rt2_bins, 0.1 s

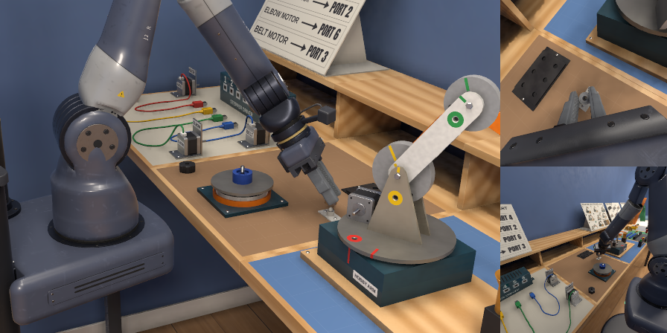R 429 -203 44, 35 -48 -81, -81 -59 1, 20. Camera -447 -1011 573, 60 71 -38, 77 -63 3

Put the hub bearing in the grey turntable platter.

0 123 138 141 128 128 133 231
